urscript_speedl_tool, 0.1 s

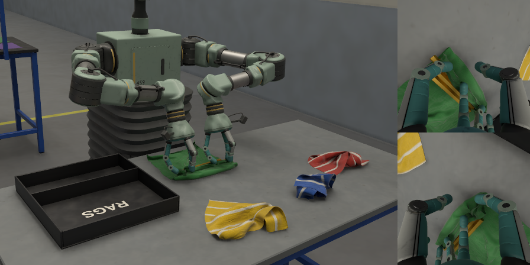R -16 609 1352, 23 93 -30, -55 38 75, 49, tips 0 -33 147, 28 16 146, -28 16 146. L 108 611 1445, 22 93 -30, 55 -37 -75, 48, tips 0 32 146, 28 -16 147, -28 -16 147. Base. Camera 655, 1 34 94, 100 -4 0

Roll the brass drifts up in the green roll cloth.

speedl(in_tool([0.000, 0.000, 0.000, 0.00, 0.00, 0.00]), a=5) # right
rq_move(167) # right
set_thumb([0.000, 0.000, 0.000]) # right
set_index([0.000, 0.000, 0.000]) # right
set_middle([0.000, 0.000, 0.000]) # right
speedl(in_tool([-0.003, 0.006, -0.002, 0.00, 0.00, 0.00]), a=5) # left
rq_move(168) # left
set_thumb([0.000, 0.000, 0.000]) # left
set_index([0.000, 0.000, 0.000]) # left
set_middle([0.000, 0.000, 0.000]) # left
set_base([0.000, 0.000, 0.00])
